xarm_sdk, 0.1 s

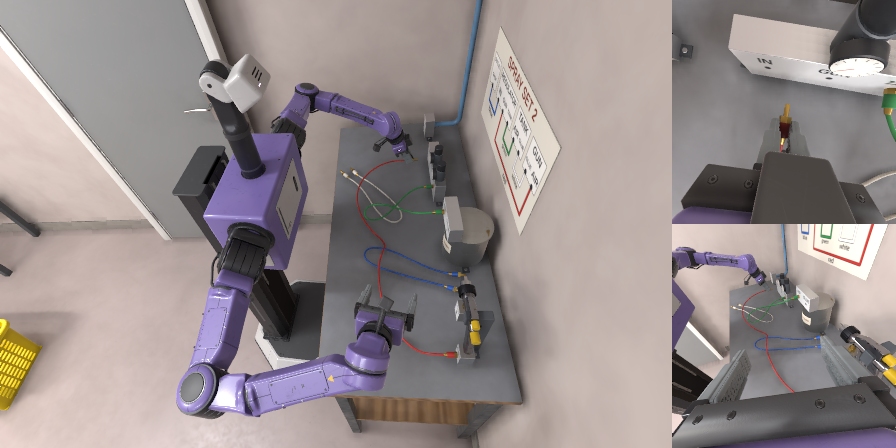R 436 -286 330, 17 89 -42, 99 -16 5, 94. L 468 475 75, 40 12 -91, 9 -99 -9, 14. Base. Camera 460 -667 1080, -19 60 -77, 98 15 -12
right.set_servo_cartesian([435.8, -286.0, 329.6, 173.8, -64.8, 86.3])
right.set_gripper_position(850)
left.set_servo_cartesian([467.9, 474.5, 74.7, -174.4, -23.8, 2.8])
left.set_gripper_position(127)
base.move(0.0, 0.0, 0.0)

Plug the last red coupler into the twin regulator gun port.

right.set_servo_cartesian([435.8, -286.1, 329.5, 173.9, -64.8, 86.3])
left.set_servo_cartesian([469.5, 471.2, 73.5, -174.4, -23.7, 2.7])
left.set_gripper_position(0)
